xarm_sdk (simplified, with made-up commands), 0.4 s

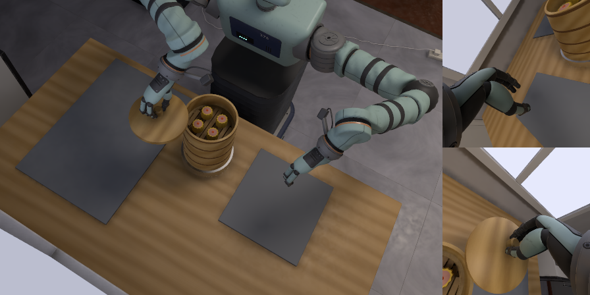R 623 -47 1096, 1 -1 -100, 93 -37 1, 15, tips 12 25 105, 18 52 105, 4 52 105. L 555 323 1021, 0 0 -100, -91 42 0, 38, tips 13 -14 105, 18 -65 106, 3 -64 105. Base. Camera 1006 289 1916, -41 -17 -89, -50 86 7
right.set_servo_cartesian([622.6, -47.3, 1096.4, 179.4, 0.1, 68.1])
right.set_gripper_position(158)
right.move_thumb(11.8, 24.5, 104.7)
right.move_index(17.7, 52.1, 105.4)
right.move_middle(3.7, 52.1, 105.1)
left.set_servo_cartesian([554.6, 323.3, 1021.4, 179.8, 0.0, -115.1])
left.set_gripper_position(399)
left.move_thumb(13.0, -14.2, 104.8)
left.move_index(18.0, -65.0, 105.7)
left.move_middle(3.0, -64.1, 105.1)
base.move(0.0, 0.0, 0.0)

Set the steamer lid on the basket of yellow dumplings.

right.set_servo_cartesian([560.5, 23.8, 1114.9, 179.7, 0.1, 68.1])
right.set_gripper_position(5)
right.move_thumb(13.1, 39.4, 100.5)
right.move_index(17.0, 42.3, 102.3)
right.move_middle(4.0, 47.1, 103.1)
left.set_servo_cartesian([554.5, 323.4, 1021.4, 179.8, 0.1, -115.1])
left.move_thumb(13.2, -14.2, 104.8)
left.move_index(18.0, -64.9, 105.7)
left.move_middle(3.1, -63.9, 105.1)
base.move(0.2, -0.1, 0.0)
